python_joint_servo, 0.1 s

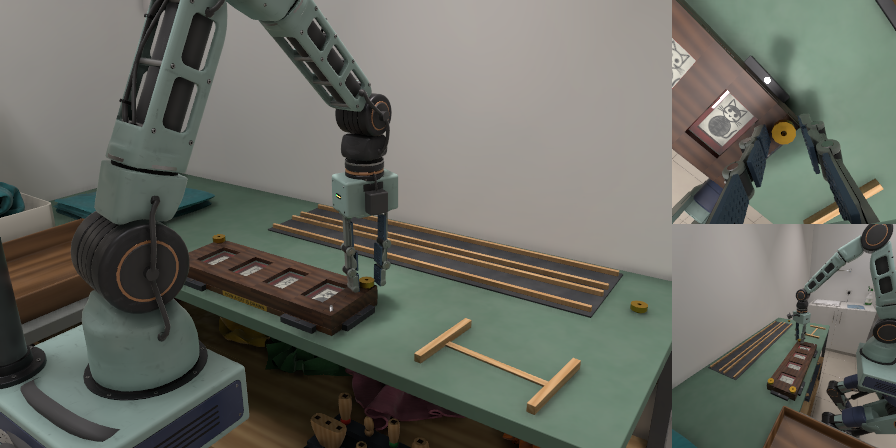R joints 12 18 7 117 -3 44 -66, 445 -44 60, 1 0 -100, 88 -47 1, 38. Torso joints 258. Base. Camera -336 -601 512, 73 58 -35, 61 -79 -3
arm.servo_j([0.218, 0.315, 0.124, 2.049, -0.048, 0.768, -1.150])
arm.gripper.move(0.038)
torso.move(0.258)
base.move(0.000, 0.000, 0.000)

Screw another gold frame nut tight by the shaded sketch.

arm.servo_j([0.295, 0.322, 0.215, 2.045, -0.090, 0.776, -1.569])
